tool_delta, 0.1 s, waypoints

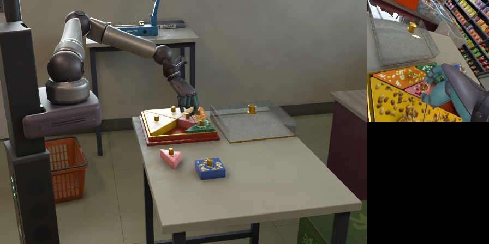R 13 719 1814, -2 100 1, 79 3 -62, 32, tips 15 24 124, 24 70 125, 6 71 125, -10 40 66, -21 39 60. Base. Camera 792, 0 39 92, 100 0 0

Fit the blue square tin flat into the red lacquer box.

R494506479500500508501t500500500i500501500m500499500l500500499 B500501500
